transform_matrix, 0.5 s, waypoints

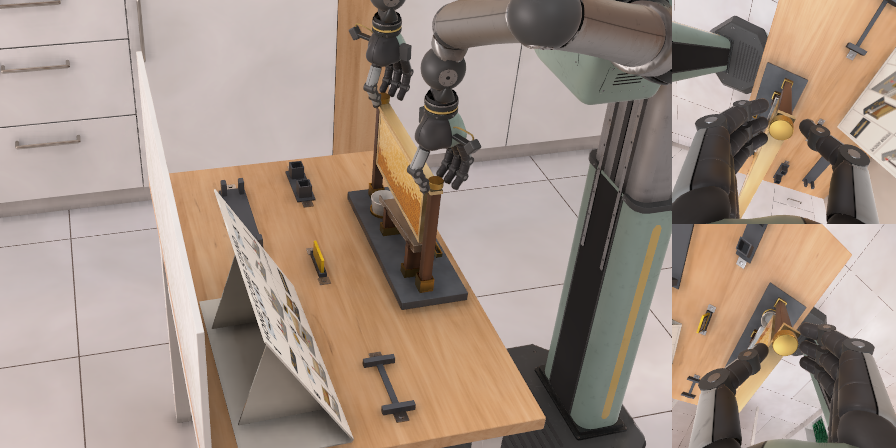R 384 -220 286, -4 -3 -100, -80 -60 5, 36, tips 0 -28 145, 23 26 146, 0 26 146, -23 26 147. L 387 112 285, -6 -2 -100, 95 31 -6, 36, tips 0 27 145, 23 -26 147, 0 -26 147, -23 -26 146. Base. Camera 986 1497 1266, -23 -78 -59, -97 26 3
right matrix: 0.604 -0.796 -0.044 0.384 -0.797 -0.603 -0.028 -0.220 -0.004 0.052 -0.999 0.286; gripper: 0.036; thumb: 0.000 -0.028 0.145; index: 0.023 0.026 0.146; middle: 0.000 0.026 0.146; ring: -0.023 0.026 0.147
left matrix: -0.308 0.950 -0.056 0.387 0.951 0.308 -0.015 0.112 0.003 -0.058 -0.998 0.285; gripper: 0.036; thumb: 0.000 0.027 0.145; index: 0.023 -0.026 0.147; middle: 0.000 -0.026 0.147; ring: -0.023 -0.026 0.146
base: 0.000 0.000 0.000

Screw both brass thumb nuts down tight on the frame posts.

right matrix: 0.603 -0.797 -0.041 0.383 -0.798 -0.602 -0.039 -0.219 0.006 0.056 -0.998 0.285; gripper: 0.030; thumb: 0.000 -0.025 0.145; index: 0.023 0.024 0.146; middle: 0.000 0.025 0.146; ring: -0.023 0.024 0.147
left matrix: -0.308 0.950 -0.050 0.386 0.951 0.307 -0.019 0.112 -0.003 -0.053 -0.999 0.283; gripper: 0.027; thumb: 0.000 0.025 0.145; index: 0.023 -0.022 0.147; middle: 0.000 -0.022 0.147; ring: -0.023 -0.024 0.146
